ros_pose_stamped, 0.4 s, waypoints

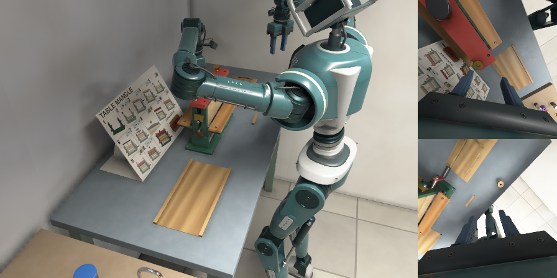R 334 -288 307, 0 0 -100, -35 -94 0, 50. L 441 174 308, -6 5 -100, -83 56 8, 60. Base. Camera -259 1109 952, 45 -66 -61, -83 -56 0
right_pose: {position: {x: 0.3345, y: -0.2882, z: 0.3069}, orientation: {x: -0.984, y: 0.178, z: 0.001, w: 0.001}}
right_gripper: {position: 0.0503}
left_pose: {position: {x: 0.4408, y: 0.1739, z: 0.3082}, orientation: {x: 0.468, y: -0.883, z: -0.035, w: 0.017}}
left_gripper: {position: 0.0603}
base: {forward: 0.0000, left: 0.0000, turn_left: 0.000}

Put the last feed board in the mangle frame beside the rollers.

right_pose: {position: {x: 0.3344, y: -0.2882, z: 0.3068}, orientation: {x: -0.984, y: 0.179, z: 0.001, w: -0.001}}
left_pose: {position: {x: 0.3647, y: 0.2571, z: 0.3071}, orientation: {x: 0.258, y: -0.966, z: -0.011, w: 0.003}}
base: {forward: 0.0000, left: -0.0001, turn_left: 0.000}
